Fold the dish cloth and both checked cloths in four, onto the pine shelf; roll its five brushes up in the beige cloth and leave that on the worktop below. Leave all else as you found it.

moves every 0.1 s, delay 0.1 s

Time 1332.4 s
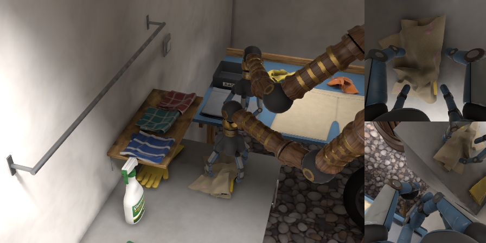C536 R566799664488593465405500532073t500468679i475500613m500561681r514500653e585722585 L545817601499600500588501547140t500580679i579500679m500420679r420500679e607741516

L501500499
L501500499
hold
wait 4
Le494500499
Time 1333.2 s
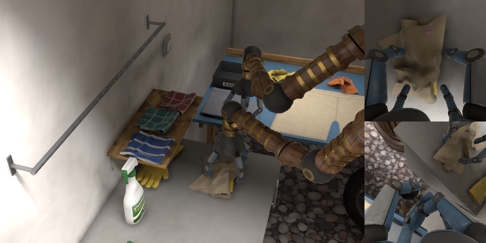C536 R566799664488593465405500532073t500468679i475500613m500561681r514500653e585722585 L545817601499600500588501547140t500580679i579500679m500420679r420500679e607741516

Le490500496
Le488500495
Le487499494
Le487499494
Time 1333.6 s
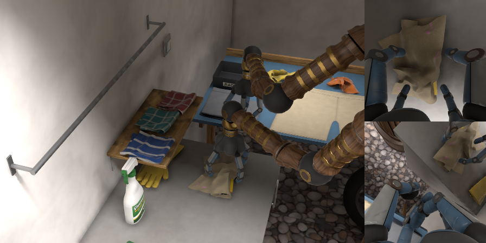C536 R566799664488593465405500532073t500468679i475500613m500561681r514500653e585722585 L545817602498600500588501547140t500580679i579500679m500420679r420500679e604742514

R501499499 Le487499495
Le487499495
Le486498495
Le486498495
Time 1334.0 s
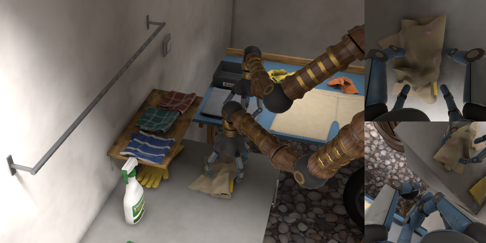C536 R566799664488593465405500532073t500468679i475500613m500561681r514500653e585722585 L545817601498600500588501547140t500580679i579500679m500420679r420500679e599742511

Le487498496
Le487497496
Le486497496
Le485497496
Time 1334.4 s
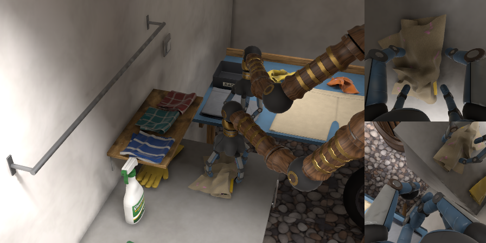C536 R566799664488593465405500532073t500468679i475500613m500561681r514500653e585722585 L545817601498600500588501547140t500580679i579500679m500420679r420500679e594742508

Le485496496
Le485495496
Le485495497
Le484495497
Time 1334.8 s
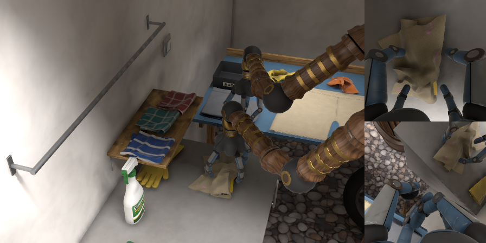C536 R566799664488593465405500532073t500468679i475500613m500561681r514500653e585722585 L545817601498600500588501547140t500580679i579500679m500420679r420500679e589741505

Le484495496
Le484494497
Le483493497
Le482492497
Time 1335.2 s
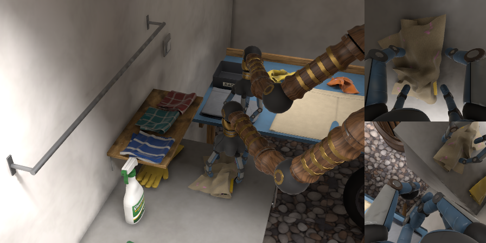C536 R566799664488593465405500532073t500468679i475500613m500561681r514500653e585722585 L545817601498600500588501547140t500580679i579500679m500420679r420500679e583739503

Le482492497
Le482491498
L501499499e482491498
Le481490499
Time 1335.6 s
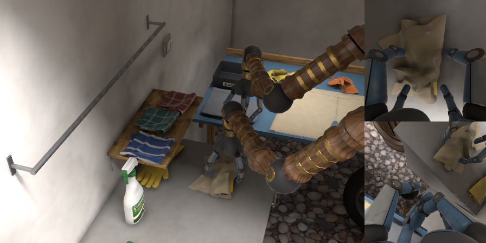C536 R566799664488593465405500532073t500468679i475500613m500561681r514500653e585722585 L545817601498600500588501547140t500580679i579500679m500420679r420500679e576737501

Le481489499
Le480487499
Le480486500
Le480486501
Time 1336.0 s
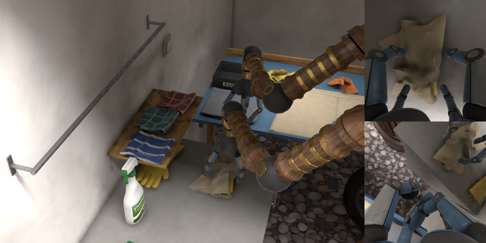C536 R566799664488593465405500532073t500468679i475500613m500561681r514500653e585722585 L545817602498600500588501547140t500580679i579500679m500420679r420500679e568733500

Le480485501
L501497499e482485502
L500491498e487489501
L501483498e492494499
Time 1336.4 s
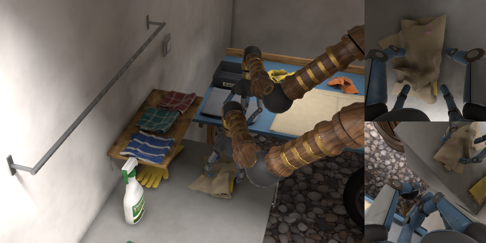C536 R566799664488593465405500532073t500468679i475500613m500561681r514500653e585722585 L545817602498600500588502547140t500580679i579500679m500420679r420500679e560727499

L501476499e493495499
L501472499500500500500e493494499
L501469498e492493499
L502468497e492493499
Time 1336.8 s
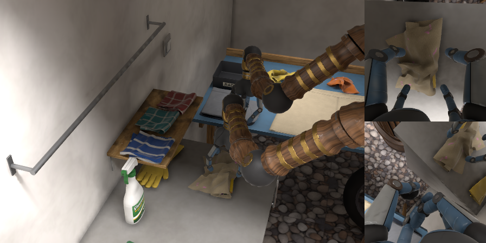C536 R566799664488593465405500532073t500468679i475500613m500561681r514500653e585722585 L545809601498600501588501547140t500580679i579500679m500420679r420500679e556725497

L502469496e492494498
L503472495e493494498
L504476495
L503481495
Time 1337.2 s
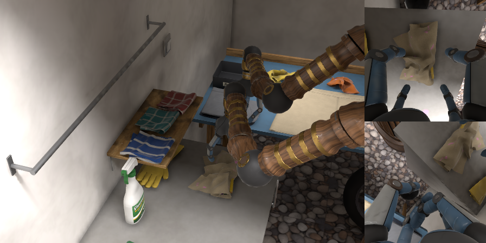C536 R566799664488593465405500532073t500468679i475500613m500561681r514500653e585722585 L545796601498600501588501547140t500580679i579500679m500420679r420500679e553723495

L502490496
hold
hold
hold
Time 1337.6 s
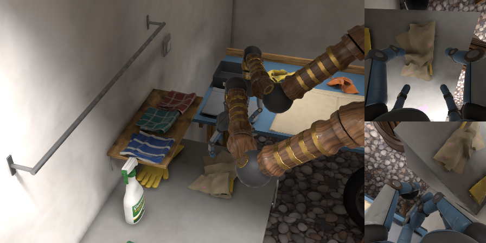C536 R566799664488593465405500532073t500468679i475500613m500561681r514500653e585722585 L546789599498600501588501547140t500580679i579500679m500420679r420500679e553723494

Lt500486500i492500500m500508500
Lt500491501i494500501m500505501
Lt500494502i497500502m500503502
Lt500496503i492500500m500503502
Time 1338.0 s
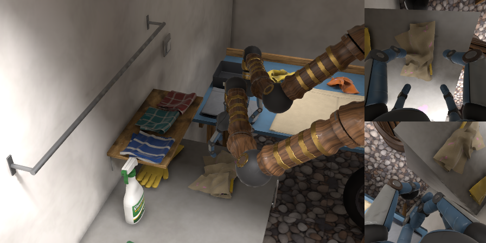C536 R566799664488593465405500532073t500468679i475500613m500561681r514500653e585722585 L546789599498600500588501547126t500570679i575500679m500425679r420500679e553723495

Lt500495502i492500500
Lt500492501m500504501
Lt500491500i492500499m500504501
Lt500491500i492500499m500505501
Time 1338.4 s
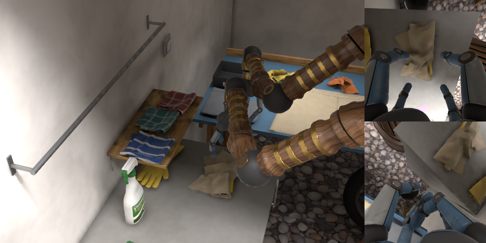C536 R566799664488593465405500532073t500468679i475500613m500561681r514500653e585722585 L546789599498600500588501547120t500567682i568500680m500427681r420500679e553723495

Lt500491500i492500499m500505501
Lt500491500i492500499m500505501
Lt500491500i492500499m500506501
Lt500491500i492500499m500506500
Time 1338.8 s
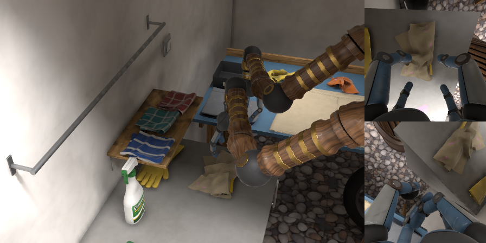C536 R566799664488593465405500532073t500468679i475500613m500561681r514500653e585722585 L546789599498600500588501547102t500554682i559500679m500433682r420500679e553723495

Rt500503500m500494499 Lt500491499i492500498m500507500
Rm500498501 Lt500491499i492500498m500507500
Rt500502500m500498501 Lt500490498i492500498m500506500
Rm500498501 Lt500491499i493500498m500506500
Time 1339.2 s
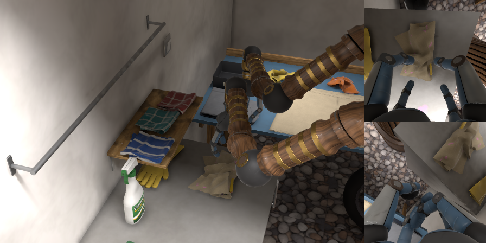C536 R566799664488593465405500532070t500469679i475500613m500558681r514500653e585722585 L546789599498600500588501547086t500544682i550500677m500439682r420500679e553723495

Lt500491498i493500498m500506500
Rm500497500 Lt500493499i493500498m500506500
Rm500497500 Li493500498m500506500
Rm500497500 Li493500497m500506499
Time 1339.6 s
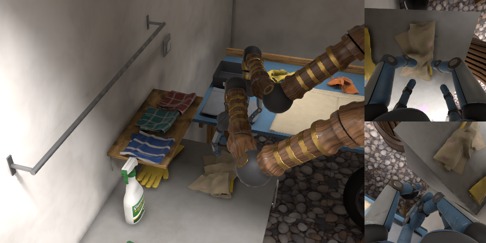C536 R566799664488593465405500532066t500470679i475500613m500556682r514500653e585722585 L546789599498600500588501547065t500532679i541500675m500447682r420500679e553723495

Rm500497500 Li493500497m500506499
Rm500497500 Li493500497m500506499
Rm500497500 Li493500497m500505500
Rm500497500 Li493500497m500505500
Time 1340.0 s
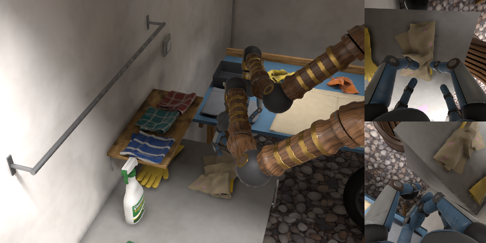C536 R566799664488593465405500532063t500470679i475500613m500553682r514500653e585722585 L546789599498600500588501547057t500530679i533500671m500454681r420500679e553723495

Rm500497500 Li493500497m500505500
Rm500497500 Li493500496m500506499r508500500
Rm500497500 Li493500497m500506499r506500501
Rm500496500 Li494500496m500506498r503500501
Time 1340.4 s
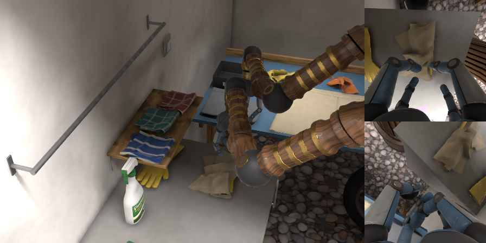C536 R566799664488593465405500532059t500470679i475500613m500549682r514500653e585722585 L546789599498600500588501547051t500530679i525500668m500460681r421500679e553723495

Rm500496500 Li494500496m500506499r508500500
Rm500496500 Li494500496m500506499r508500500
Rm500496500 Li494500496m500505499
Rm500496499 Li494500496r508500500
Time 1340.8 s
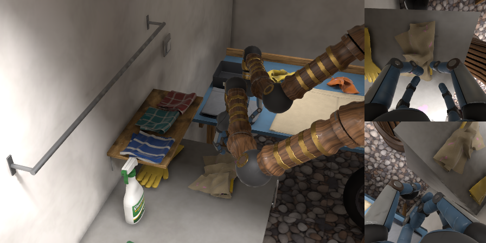C536 R566799664488593465405500532056t500470679i475500613m500546682r514500653e585722585 L546789599498600500588501547045t500530679i519500664m500466680r428500680e553723495

Rm500495499 Li494500495r508500499
Rm500495499 Li494500495r508500499
Rt500501500 Li494500496m500501500r508500499
Rt500502499m500496500 Li495500496r508500499
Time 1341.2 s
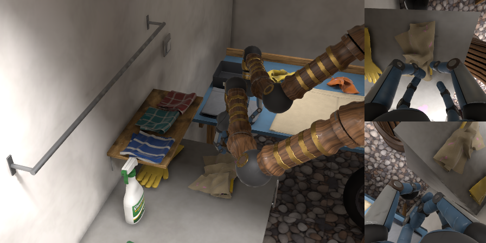C536 R566799664488593465405500532050t500470679i475500613m500540681r514500653e585722585 L546789599498600500588501547041t500530679i511500658m500469679r439500679e553723495

Rm500496500 Li495500495r508500499
Rt500501499m500496499 Li495500495r508500499
Rt500500499m500495499 Lt500495500i495500495m500503500r507500499
Rt500500499m500495498 Li495500495r507500499
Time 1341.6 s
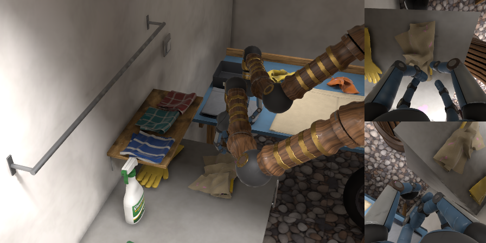C536 R566799664488593465405500532044t500472678i475500613m500536681r514500653e585722585 L546789599498600500588501547040t500530679i505500653m500470679r448500678e553723495

Rm500496499 Li495500495m500503500r506500499
Rt500501499m500497499 Li495500495m500503500r506500499
Rt500502499 Li495500495r506500499
Rt500502499 Li496500495m500502500r506500499
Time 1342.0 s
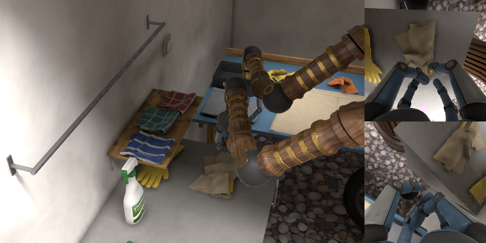C536 R566799664488593465405500532039t500473677i475500613m500531679r514500653e585722585 L546789599498600500588501547032t500525679i499500647m500473679r455500677e553723495

Rt500502499 Li496500495r506500499
Rt500501499 Li496500495r506500499
Rt500501499 Li496500495r506500499
Rt500501499 Li496500495r506500499
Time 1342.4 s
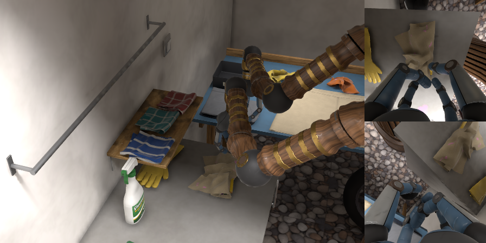C536 R566799664488593465405500532036t500475676i475500613m500530679r514500653e585722585 L546789599498600500588501547031t500525679i494500641m500475679r462500676e553723495

Rt500501499 Li496500495r506500499
Rt500501499 Li496500495r506500499
Rt500501499 Li496500494r506500498
Rt500504499m500498500 Li497500494r506500498
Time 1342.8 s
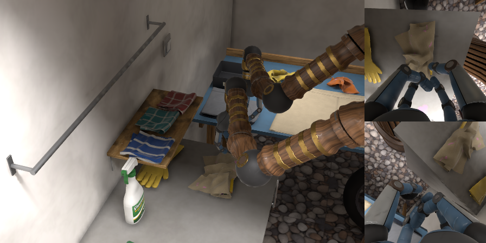C536 R566799664488593465405500532035t500476674i475500613m500530679r514500653e585722585 L546789599498600500588501547031t500525679i490500636m500475679r469500675e553723495

Rt500506498 Li497500494r506500498
Rt500503498m500498500 Li497500495r505500498
Rt500499500m500498500 Li497500496r505500498
Rm500498500 Li497500497r505500499
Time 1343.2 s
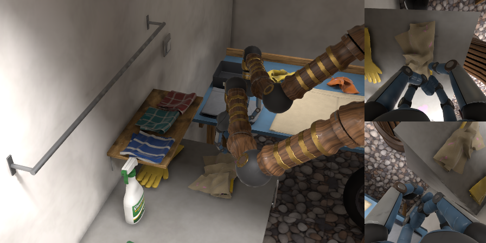C536 R566799664488593465405500532029t500481673i475500613m500529679r514500653e585722585 L546789599498600500588501547030t500525679i486500630m500475679r475500673e553723495

Rt500499500m500498500 Li497500497r505500499
Rm500498500 Li497500497r505500499
Rm500498500 Li497500497r505500498
Li497500497r506500498
